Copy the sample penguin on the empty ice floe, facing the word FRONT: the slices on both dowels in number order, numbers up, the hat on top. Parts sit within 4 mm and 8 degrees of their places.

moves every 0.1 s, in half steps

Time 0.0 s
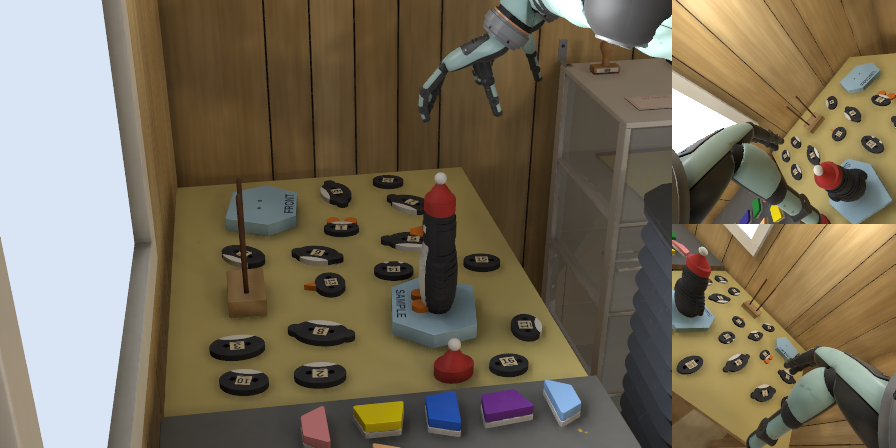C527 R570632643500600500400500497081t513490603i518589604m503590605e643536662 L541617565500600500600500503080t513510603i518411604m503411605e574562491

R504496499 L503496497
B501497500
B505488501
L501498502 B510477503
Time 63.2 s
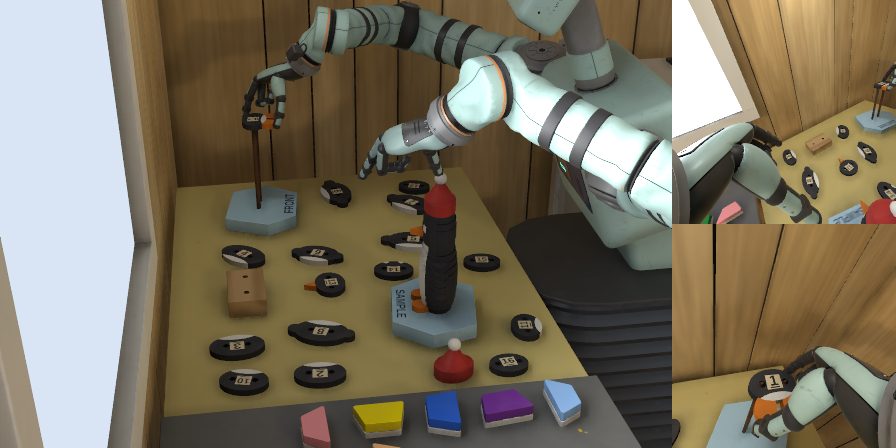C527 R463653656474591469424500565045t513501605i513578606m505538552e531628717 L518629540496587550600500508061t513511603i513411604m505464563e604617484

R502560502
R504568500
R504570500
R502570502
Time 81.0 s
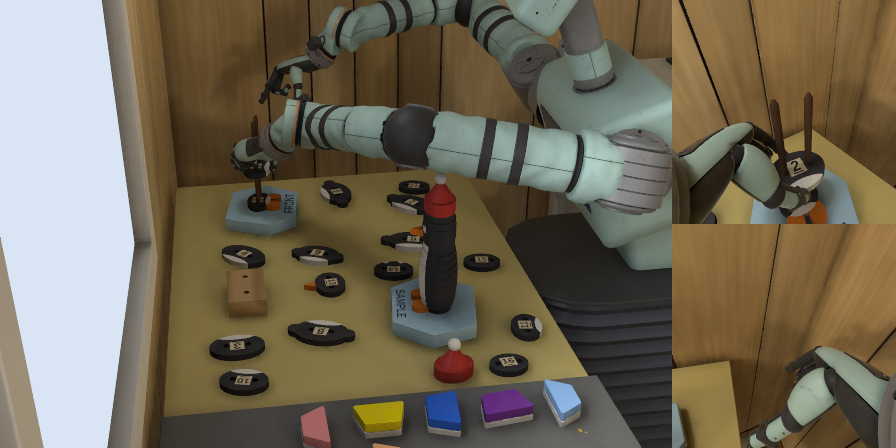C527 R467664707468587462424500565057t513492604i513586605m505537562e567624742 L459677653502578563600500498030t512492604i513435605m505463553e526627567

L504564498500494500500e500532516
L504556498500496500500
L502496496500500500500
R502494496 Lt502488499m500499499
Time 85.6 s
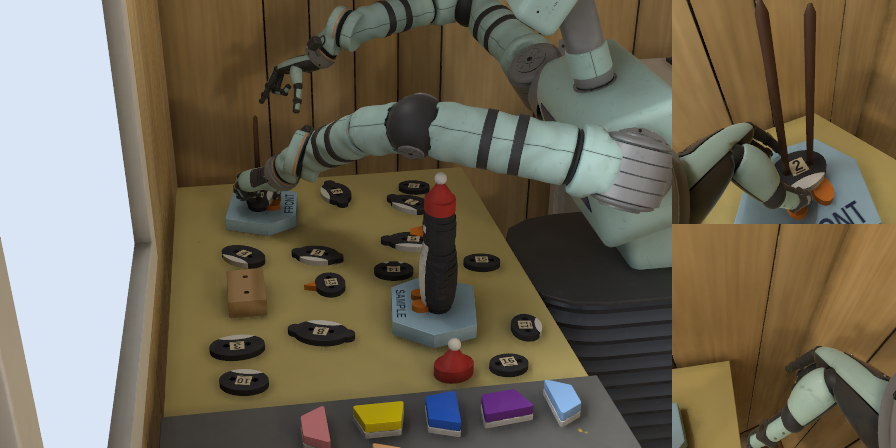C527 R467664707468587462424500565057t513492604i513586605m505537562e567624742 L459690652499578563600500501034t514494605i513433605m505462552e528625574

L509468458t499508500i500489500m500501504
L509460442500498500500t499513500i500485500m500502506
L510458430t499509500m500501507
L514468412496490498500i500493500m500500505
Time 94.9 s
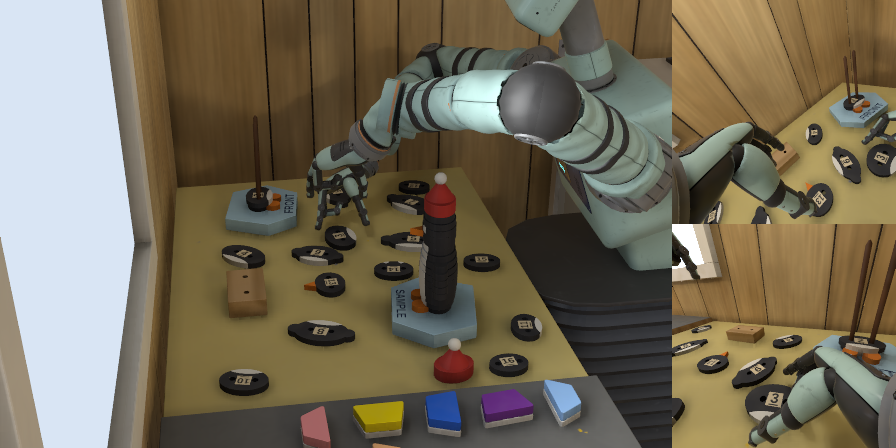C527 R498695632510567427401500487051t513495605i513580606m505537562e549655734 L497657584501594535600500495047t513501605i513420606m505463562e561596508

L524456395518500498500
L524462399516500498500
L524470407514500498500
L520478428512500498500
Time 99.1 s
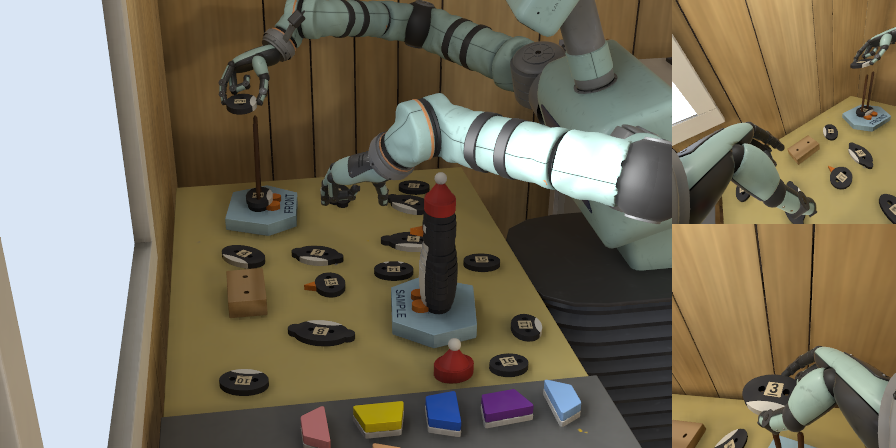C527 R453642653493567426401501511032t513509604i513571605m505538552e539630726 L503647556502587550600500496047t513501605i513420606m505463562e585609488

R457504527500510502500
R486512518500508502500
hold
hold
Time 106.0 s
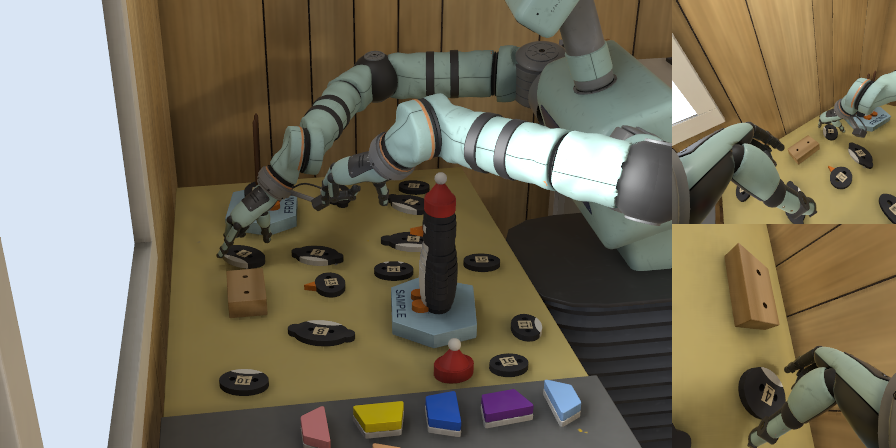C527 R456695614481594529417500444055t513493604i513584605m505537562e516642681 L503647556502586550600500496047t513501605i513420606m505463562e585610488

R502510502t500506500i500496500
R502522502t500512500i500490500
R502516502t500512500
R502506502t500510500i500495499
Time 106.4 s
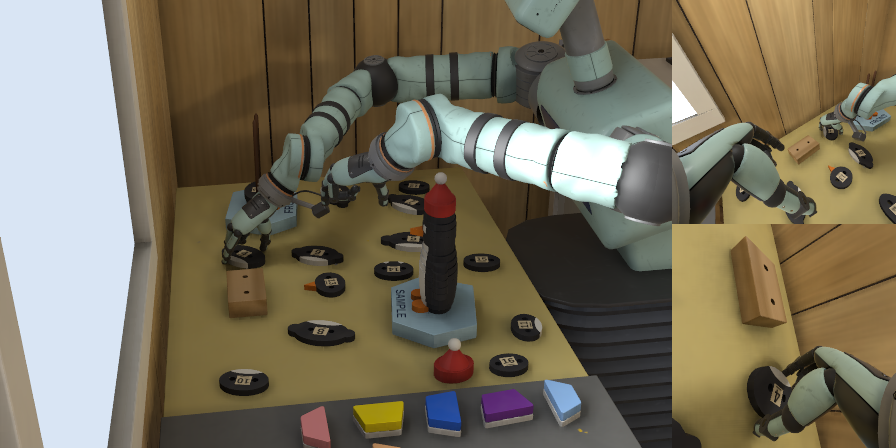C527 R455699614481594529417500444040t513503605i513574606m505537562e516644681 L503647556502586550600500496047t513501605i513420606m505463562e585610488

Rt500505500i500495499
Rt500502500i500501500
Rt500505500i500496500m500500499
Rt501510500i501492500m500500497
Rt501510500i501490500
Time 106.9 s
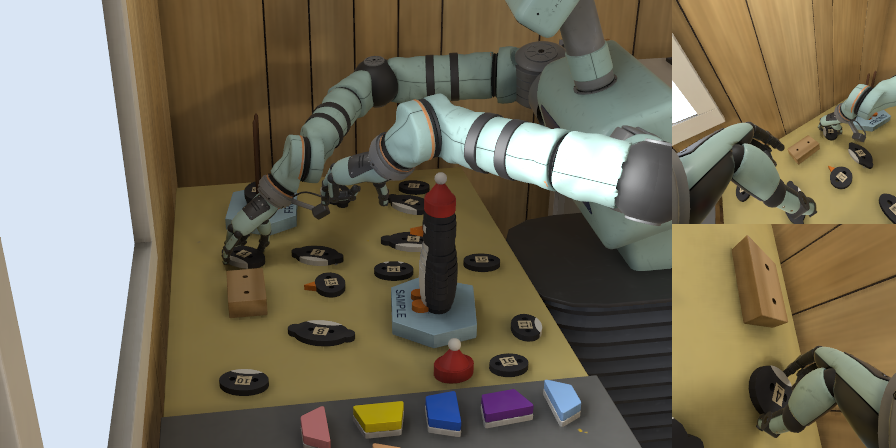C527 R456699614481594529417500444036t512507605i513574606m505537561e516644681 L503647556502586550600500496047t513501605i513420606m505463562e585610488

Rt501511500i501488500m500500497
Rt501511499m500500497
R502494502500498500500
R504474504500496500500m500500497
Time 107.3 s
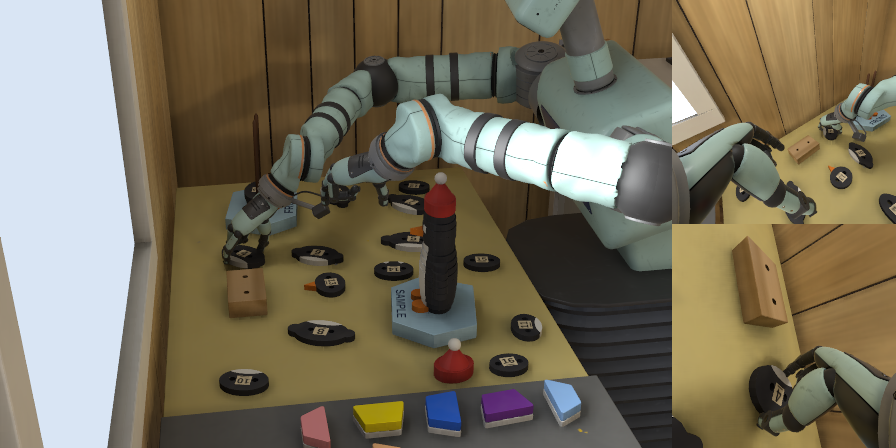C527 R456698614480594529418500443035t513508605i513573606m505537557e516644681 L503647556502586550600500496047t513501605i513420606m505463562e585610488

R508452506500492500500
R518446514500478500500
R529452523500464500500m500500498
R539470531500452498500
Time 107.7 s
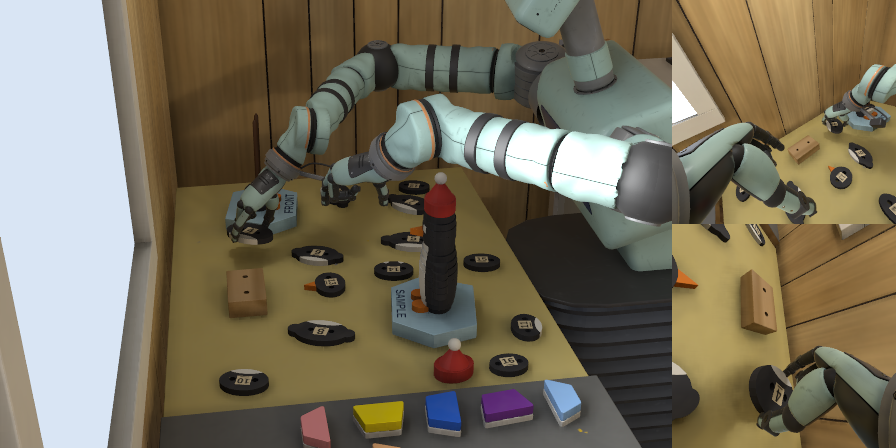C527 R460688617475594524431500428035t513508604i513573606m505537554e517639689 L503647556502586550600500495047t513501605i513420606m505463562e585610488

R545488535500442498500
R543494535498440498500m500501498
R541498535498442498500e525500561
R539498533500446498500
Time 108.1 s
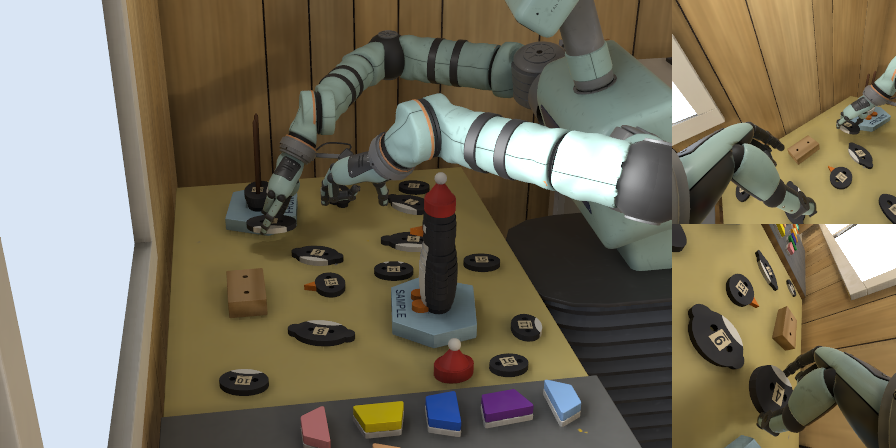C527 R469688624467594511468500405035t513508604i513573606m505538552e523639705 L503647556502586550600500496047t513501605i513420606m505463562e585610488

R537496531500448498500
R537498529500450498500
R537498529500450500500
R537498531500446498500
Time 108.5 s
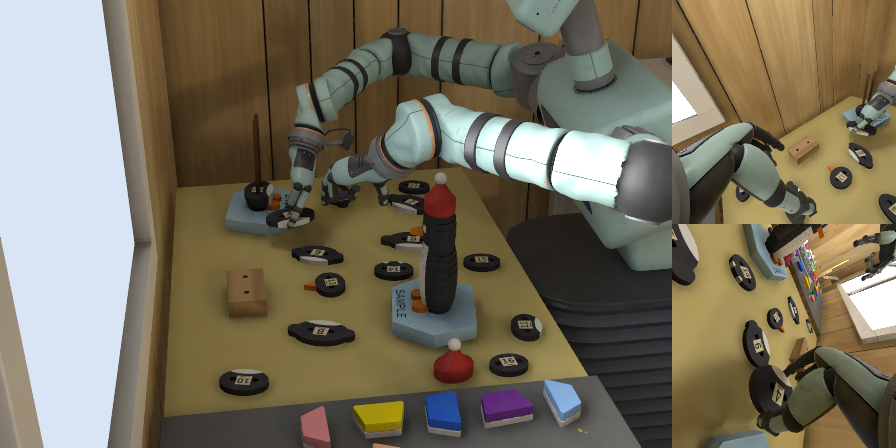C527 R477687630465594499506501400035t513508604i513573606m505538552e528640714 L503647556502586550600500496047t513501605i513420606m505463562e585610488

R539500535500442498500
R543500537500438498500
R545500537500436498500
R541510533500440498500
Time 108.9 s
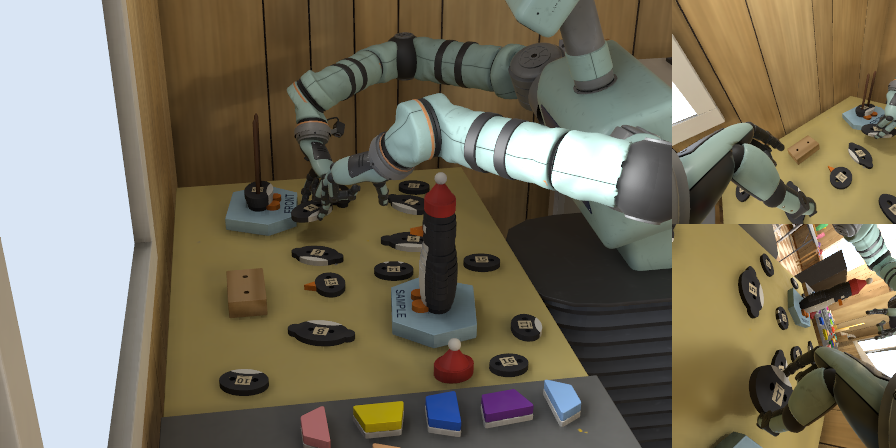C527 R486688637469594483550501413035t513508604i513573606m505538552e532644719 L503647556502586550600500496047t513501605i513420606m505463562e585610488

R535522529500448498500
R526536521500462498500
R516546512500478498500
R510540506
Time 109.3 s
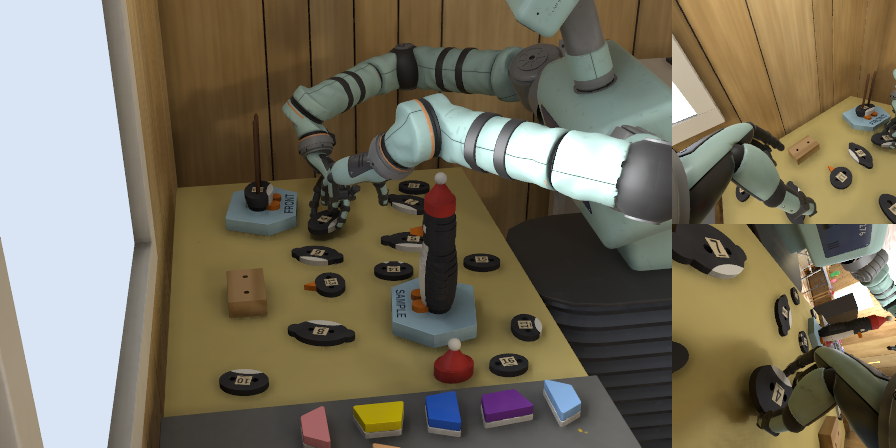C527 R491696641475594476569500428035t513508604i513573606m505538552e532650719 L503647556502586550600500496047t513501605i513420606m505463562e585610488

R504524504
R502508502
hold
R502498500
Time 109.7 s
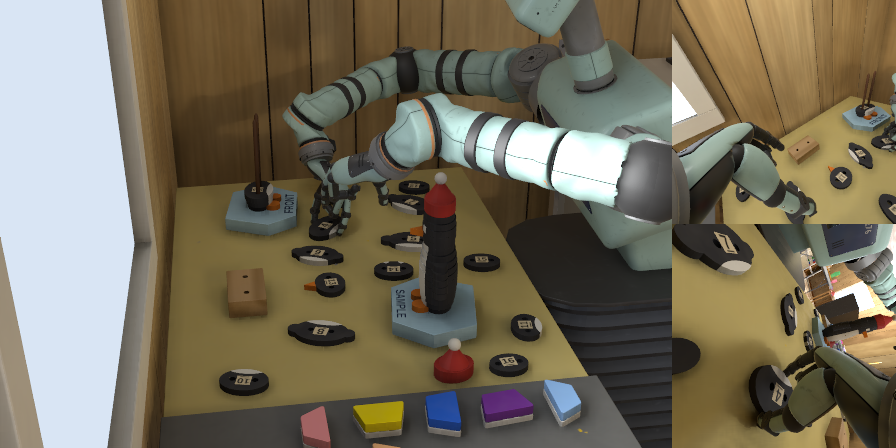C527 R491699641475594477569500428035t513508604i513573606m505538552e533651719 L503647556502586550600500496047t513501605i513420606m505463562e585610488

hold
R502498500500498500500t500508500i500492500
Rt500503500i500497500
R502500500t500499500i500501500
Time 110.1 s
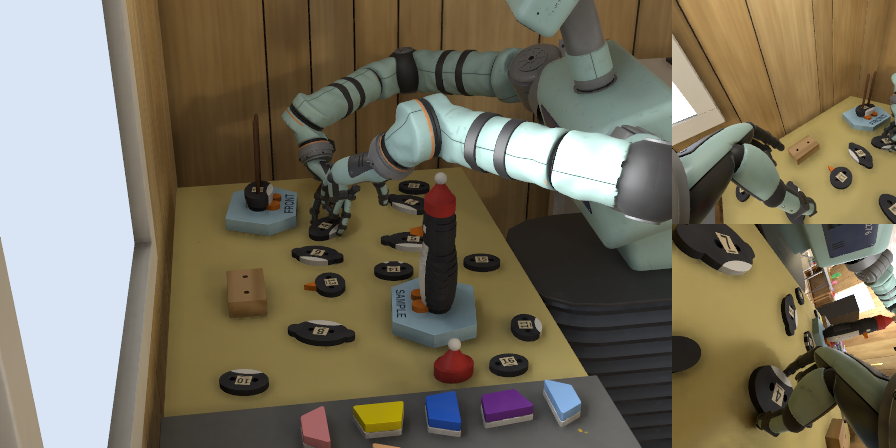C527 R491699641476594476570500428037t513507605i513574605m505538552e533652719 L503647556502586550600500496047t513501605i513420606m505463562e585610488

R502498500t500499500i500501500
Rt500498500i500502500
R502494500t500498500i500502500
R502486500t500493500i500506500m500499502
R502466500t500488500i500509500m500499505
R502450500500502500500i500508500m500498506e496470500
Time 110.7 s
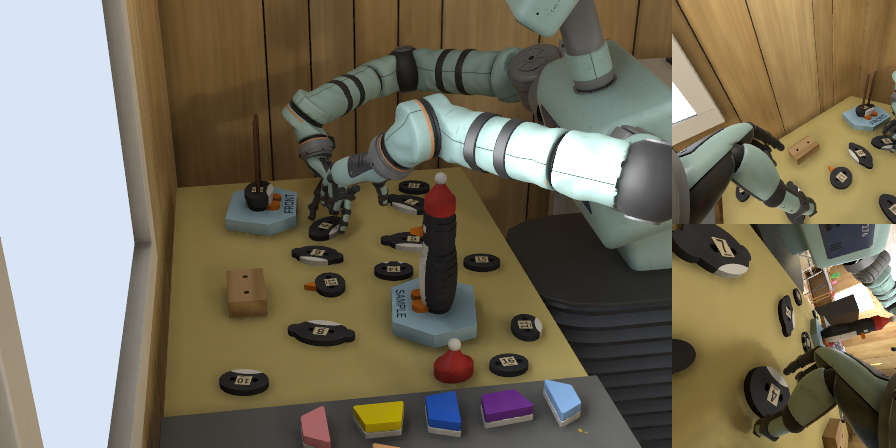C527 R491696641476594476570500428048t512499605i513582606m505537554e532650719 L503647556502586550600500496047t513501605i513420606m505463562e585610488

R502452500504512496500m500499506
R502464498508524492500m500500505
R500474498510536486500
R500484498512546480500m500500502
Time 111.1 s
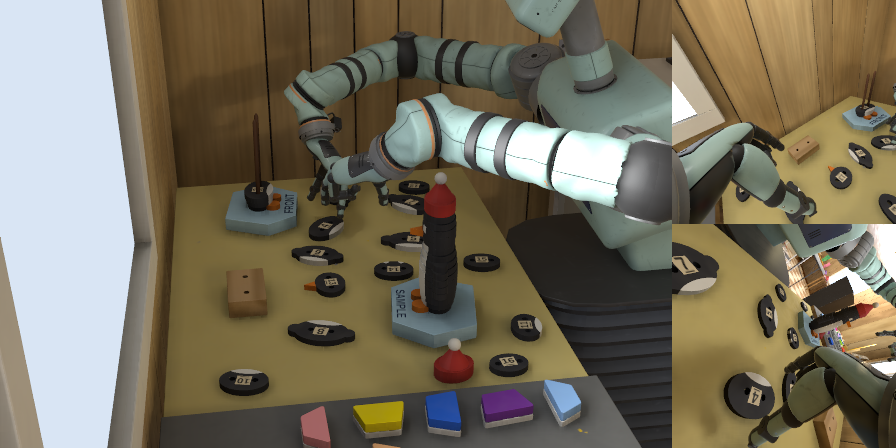C527 R491688641478597486556500417054t512493604i513584606m505536561e532643720 L503647556502586550600500496047t513501605i513420606m505463562e585610488

R500492498512552478500m500500501
R500496498511556476500m500500501
R498496500507556474500
R498498502505556474500
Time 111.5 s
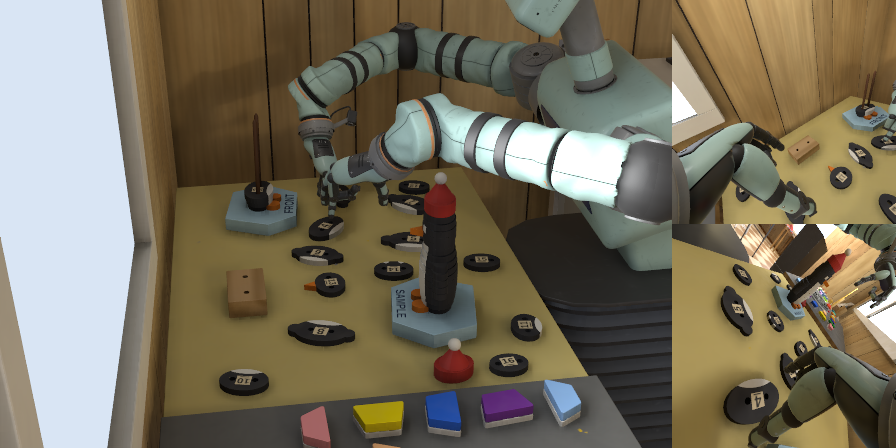C527 R491688641494600499518500402054t512493604i513584606m505536562e532639720 L503647556502586550600500496047t513501605i513420606m505463562e585610488

R498498502501556474500
R498500502499556474500e504484504
R498500502497556474500
R500500502493556474500
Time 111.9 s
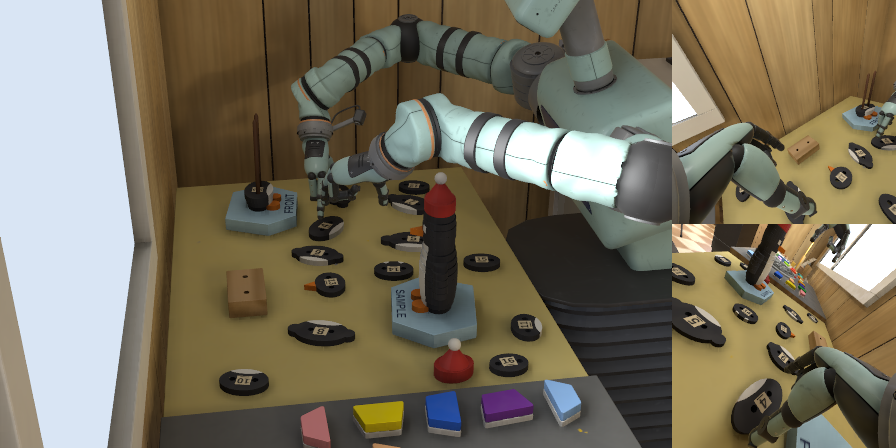C527 R491688641514599497475501403054t512493604i513584606m505536562e534635721 L503647556502586550600500496047t513501605i513420606m505463562e585610488

R500500504491556476500
R500500504487556476500
R500500504484556478500
R502500506482556480500
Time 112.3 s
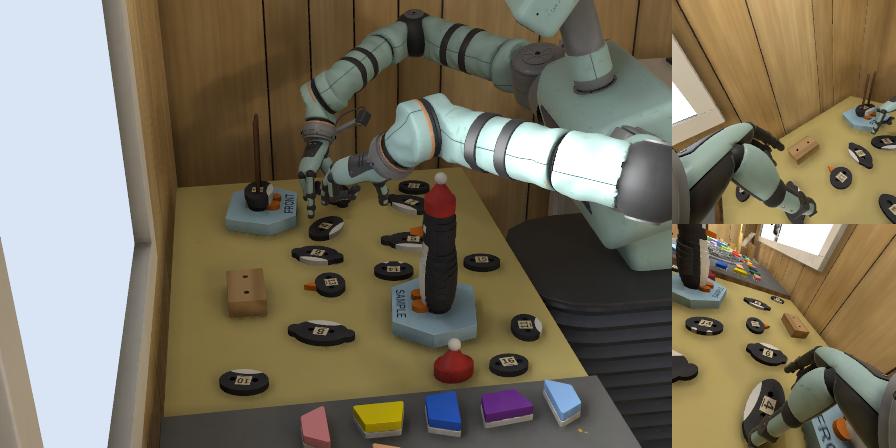C527 R491689641527594478437500422054t512493604i513584605m505536562e538634725 L503647556502586550600500496047t513501605i513420606m505463562e585610488

R502500506480554482500
R502500506480554484500
R504500504480548488500e516482510
R504500502482540492500
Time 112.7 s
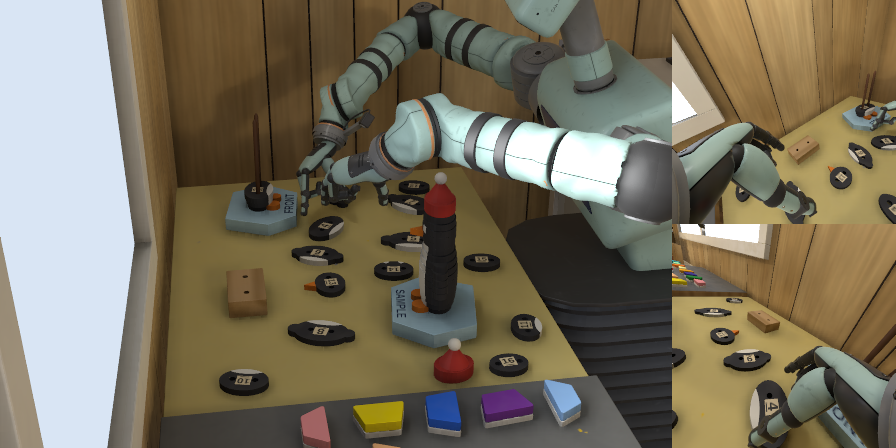C527 R491689641525585454412500453054t512493604i513584605m505536562e543631729 L503647556502586550600500496047t513501605i513420606m505463562e585610488

R504500504486534494500
R504502502486530496500
R504502502486528496500
R504502502488528496500
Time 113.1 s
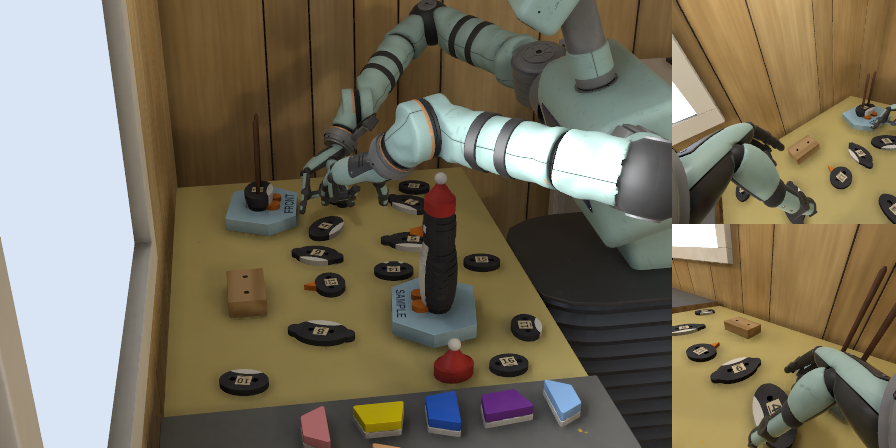C527 R491690641516579440403500475054t512493604i513584605m505536562e546631732 L503647556502586550600500496047t513501605i513420606m505463562e585609488

R504502502488528498500
R504504502486530500500
R504510502484532500500
R504516502484532500500
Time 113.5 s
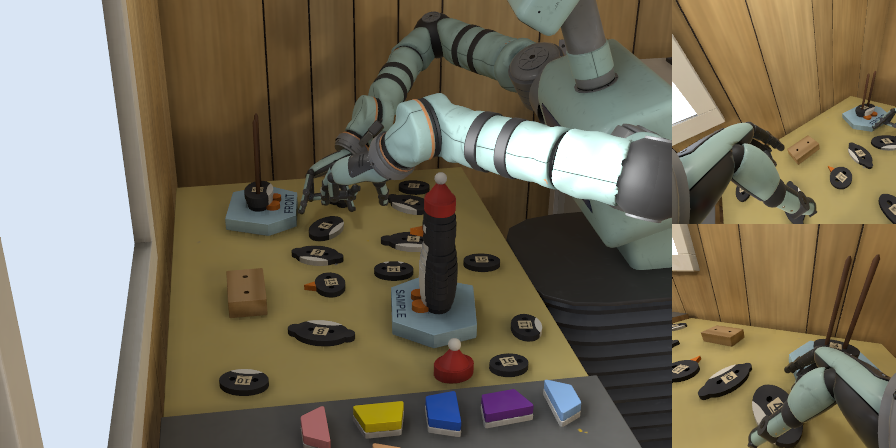C527 R491691641502572431400500497054t512493604i513584605m505536562e548639735 L503647556502586550600500496047t513501605i513420606m505463562e585609488

R504520500488524502500
R504520500492516502500
R504512500
R502502500
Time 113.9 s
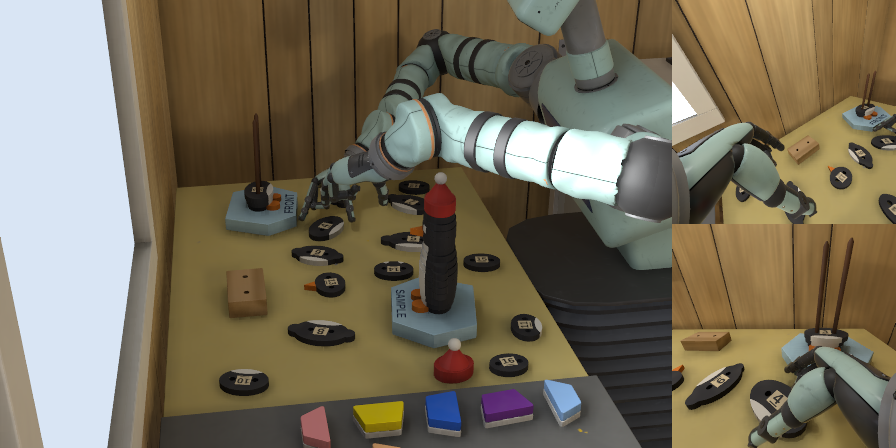C527 R491695641492567427401500510054t512493604i513584605m505536562e550648735 L503647556502586550600500496047t513501605i513420606m505463562e585609488

hold
hold
R502510500t500503500i500499500
R502522498500502500500t500509500i500493500
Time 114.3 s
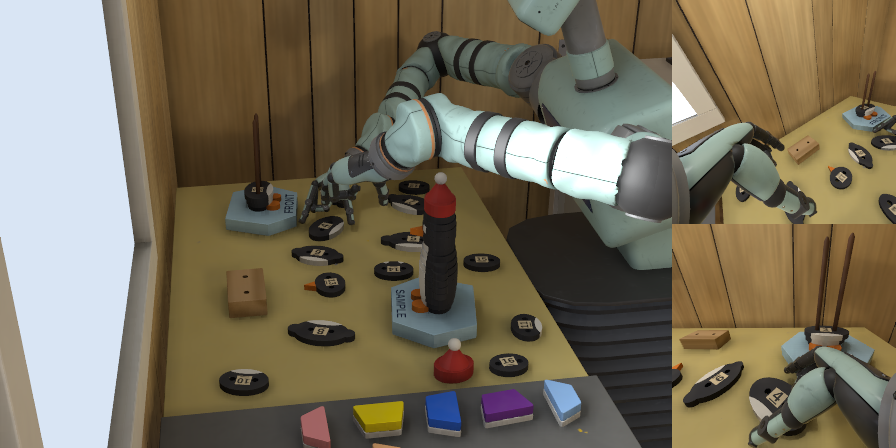C527 R491697641492567427401500511051t513495605i513582606m505536562e550648735 L503647556502586550600500496047t513501605i513420606m505463562e585609488

R502518498t500512500i500490500
R502508500t500511500
Rt500504500i500493499
Rt500505500i500498500
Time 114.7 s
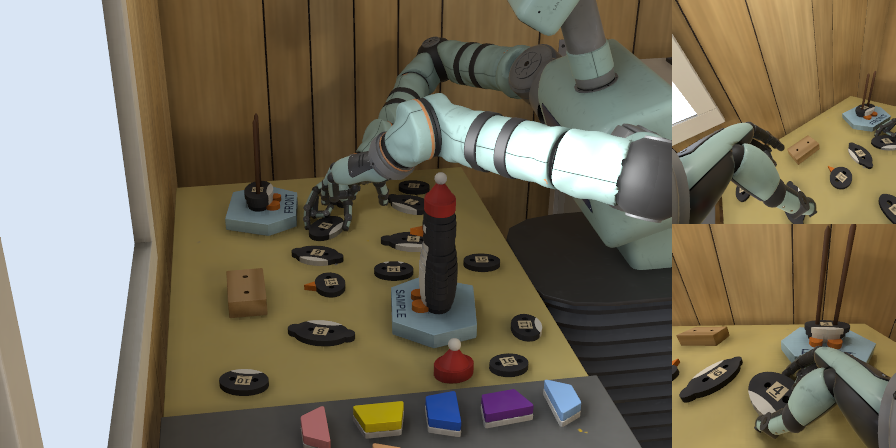C527 R491699641492568427401500511037t513505605i513573606m505536562e550651735 L503647556502586550600500496047t513501605i513420606m505463562e585609488

Rt500503500i500499500
Rt500508500i500496500m500500498
Rt500511500i501491500m500500497
hold
Rt500511500i501489500m500500497
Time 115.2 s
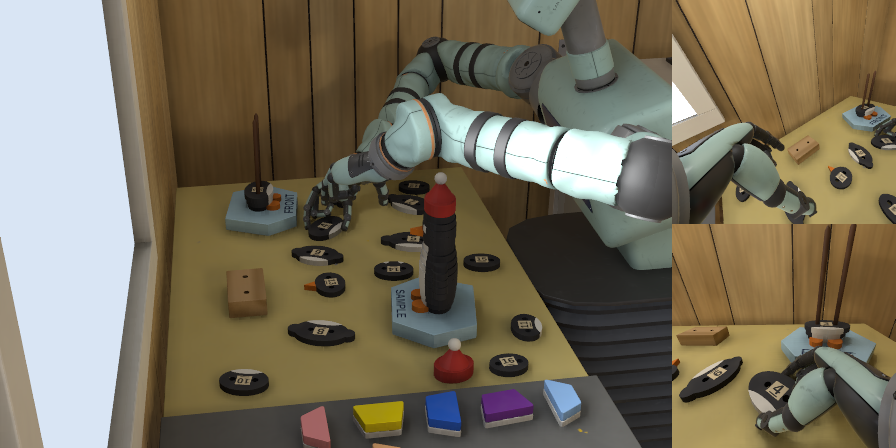C527 R491699641492568427401500511035t513507605i513573606m505536560e550651735 L503647556502586550600500496047t513501605i513420606m505463562e585609488

R500494500
R498472500t500511499m500500497
R496444498e492460500
R486416496500498500500e490436500
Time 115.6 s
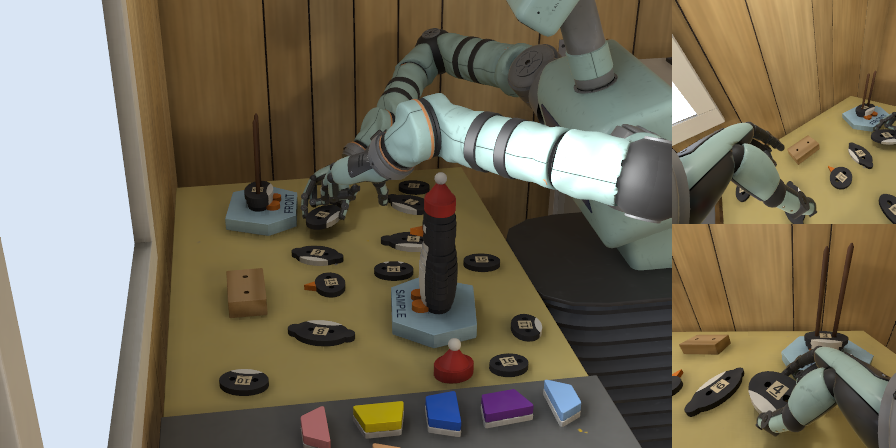C527 R490691641492568427401500511035t513507605i513573606m505537556e549647735 L503647556502587550600500496047t513501605i513420606m505463562e585609488

R474394493500496500500m500500498
R464380491500496500500
R458378489500494500500
R452380491500494500500m500501498
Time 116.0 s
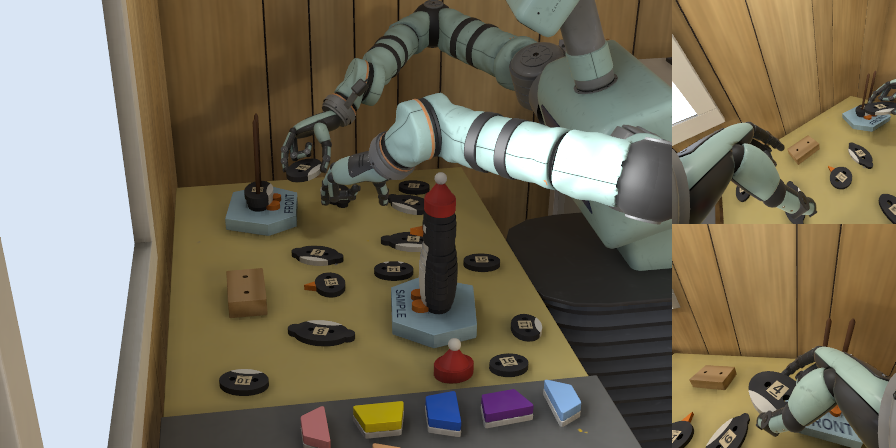C527 R481666639495568427400500507035t513507605i513573606m505537555e547632733 L503647556502587550600500496047t513501605i513420606m505463562e585610488

R446382495498494500500
R442386501498494500500
R438392507500492500500
R432408520500490500500
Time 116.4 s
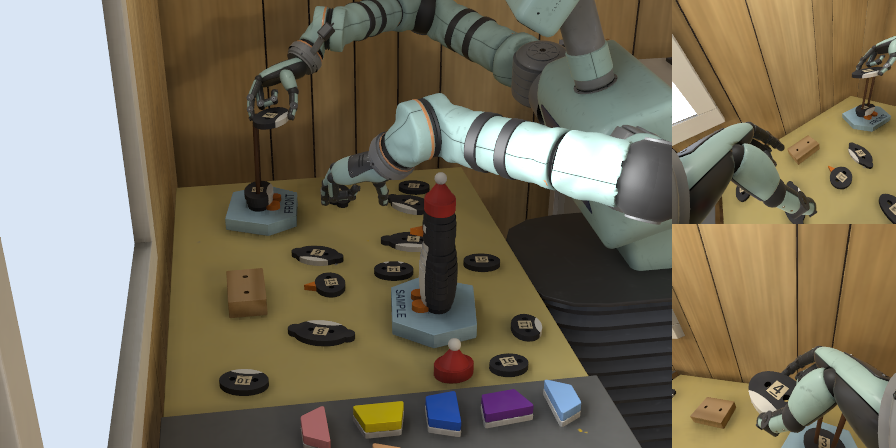C527 R467642640499568426400500501035t513507605i513573606m505538553e542623727 L503647556502587550600500496047t513501605i513420606m505463562e585610488

R427428532500486500500
R433456543500478502500
R439482549500470502500
R445504553498466500500
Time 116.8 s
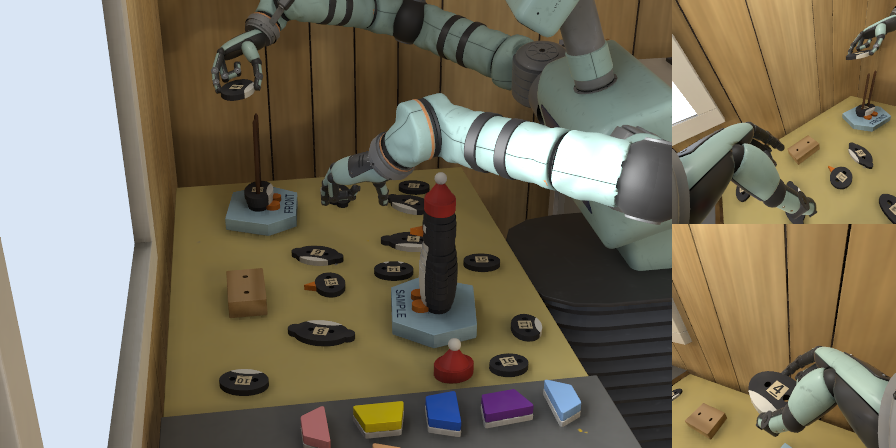C527 R453635650514568428402501482035t513507605i513573606m505538553e534626720 L503647556502587550600500496047t513501605i513420606m505463562e585610488

R455518551498462500500
R477526537500470502500e463536453
R496526522500482502500e479534472
R504514510
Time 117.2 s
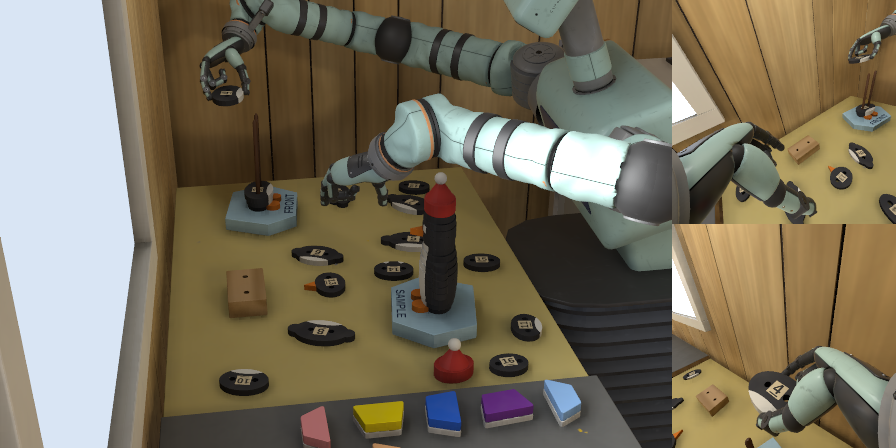C527 R448641657527567431407500463035t513507605i513573606m505538553e527633712 L503647556502586550600500496047t513501605i513420606m505463562e585610488

hold
hold
hold
hold
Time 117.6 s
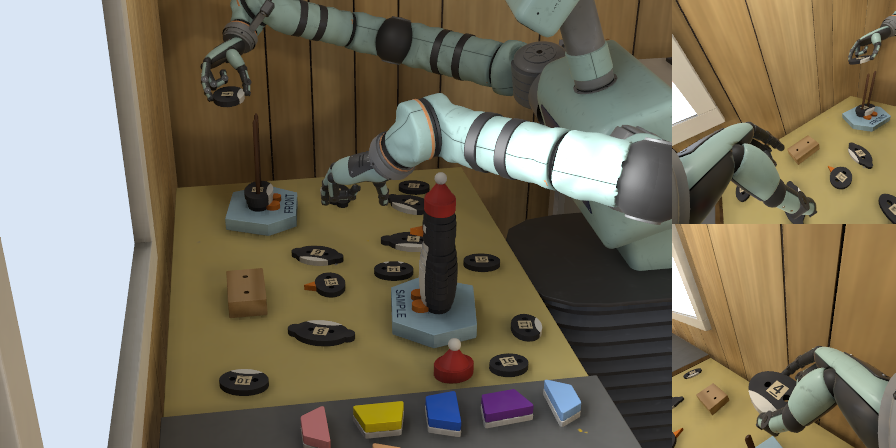C527 R448641657527567431407500464035t513507605i513573606m505538553e527634712 L503647556502586550600500496047t513501605i513420606m505463562e585610488

hold
hold
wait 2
R516506502
R532514505500502500500t502510500i500489500m500500499
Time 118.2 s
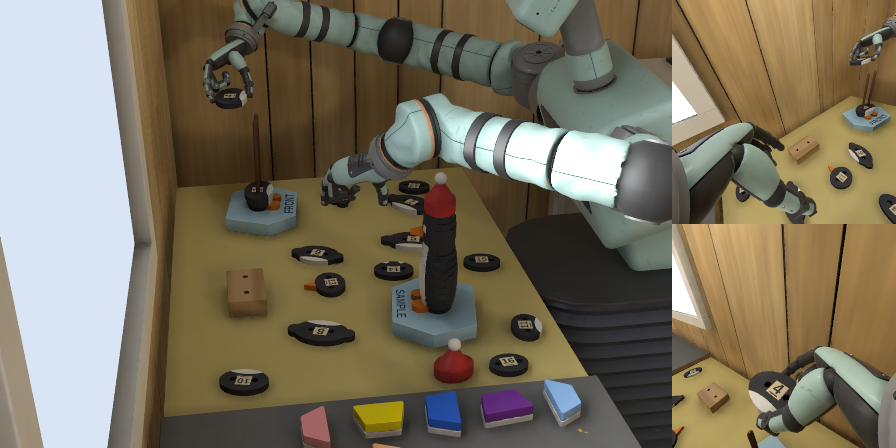C527 R450642657527567431407500464035t513507605i513573606m505538553e528634713 L503647556502586550600500496047t513501605i513420606m505463562e585610488

R546520509500504500500
R552524509500504500500
R540522505
R524518503
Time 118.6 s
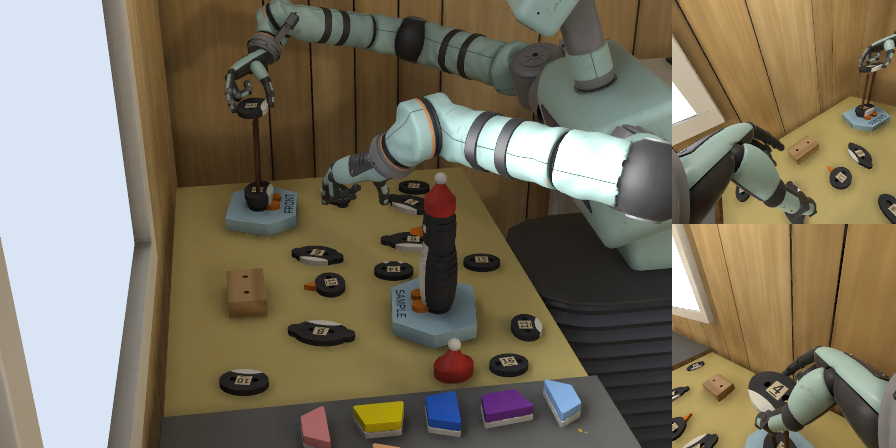C527 R459647658525568431406500467036t514507605i513573606m505538552e536637724 L503646556502587550600500496047t513501605i513420606m505463562e585610488

R512518502
R504518500
R502524500t499511499
R502534498
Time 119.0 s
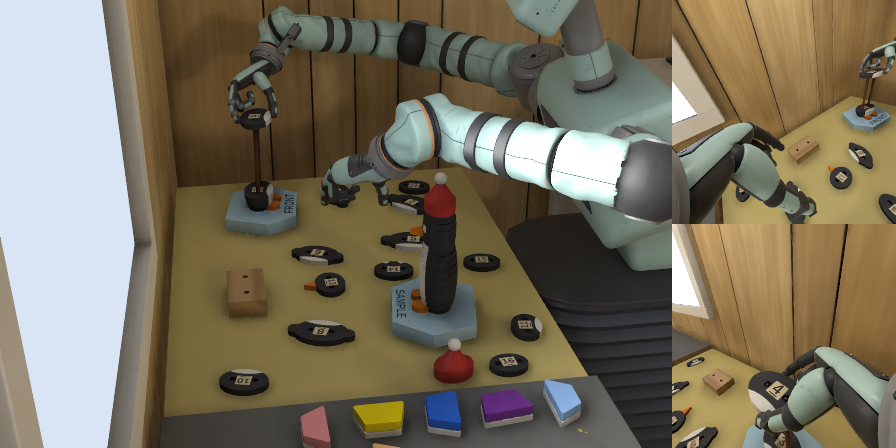C527 R460653659525568431406500466035t514507605i513573606m505538552e537639725 L503647556502586550600500496047t513501605i513420606m505463562e585610488

R502550498
R502562498
R500568498500498500500
R500570496
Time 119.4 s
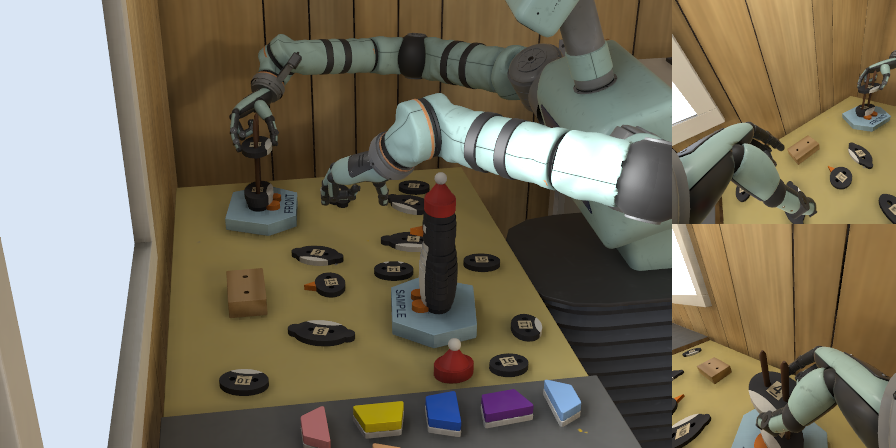C527 R459668658526567431406500465035t513507605i513573606m505538552e537646725 L503647556502587550600500496047t513501605i513420606m505463562e585610488

R502570496
R502568496e496532492
R502556498
R502544500
